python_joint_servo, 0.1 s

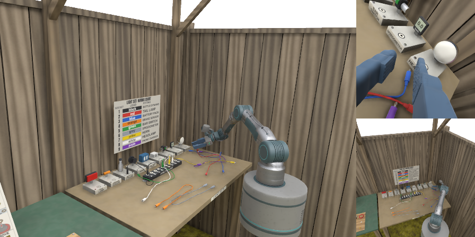R joints 46 65 70 84 61 32, 707 -387 910, 82 41 -41, 54 -80 28, 34. Torso joints 188. Base. Camera -196 1503 1619, 48 -85 -23, -87 -50 5
arm.servo_j([0.800, 1.132, 1.227, 1.470, 1.066, 0.561])
arm.gripper.move(0.034)
torso.move(0.188)
base.move(0.000, 0.000, 0.000)

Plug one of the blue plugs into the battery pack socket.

arm.servo_j([0.809, 1.153, 1.237, 1.557, 1.035, 0.634])
